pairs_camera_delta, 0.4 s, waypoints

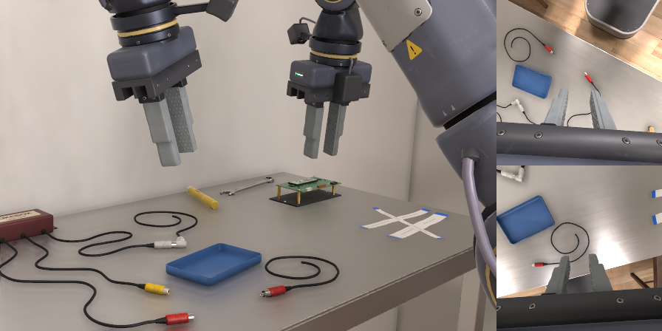R 102 -26 1019, -9 94 33, 81 -12 58, 26. L -77 -19 792, 20 92 33, -35 38 -85, 30. Camera 361, 4 -98 -21

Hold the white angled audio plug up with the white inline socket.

R: position x=-103 y=+43 z=+36 rotation rx=+8.0 ry=+10.5 rz=+7.3 | L: position x=-15 y=-2 z=+26 rotation rx=+5.8 ry=-16.2 rz=-18.1
